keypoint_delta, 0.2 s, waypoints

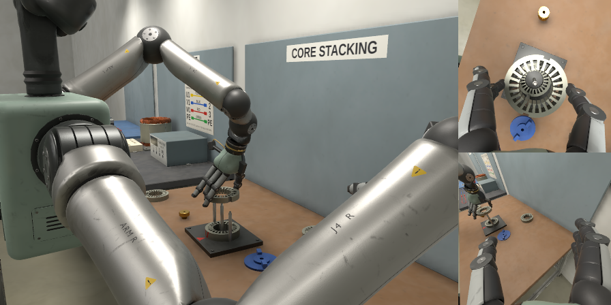R 286 198 602, 13 33 94, 99 4 -15, 126, tips 0 -75 145, 23 74 147, 0 74 147, -23 74 147. L -24 349 1076, -26 92 28, 72 0 69, 98, tips 0 61 145, 23 -84 143, 0 -55 147, -23 -78 145. Base. Camera 499, 0 21 98, 100 1 0

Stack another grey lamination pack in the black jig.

R500500500500500500500499500 L500502500490500490510500510t500461498i500496497m500557487r500499499 B500500499
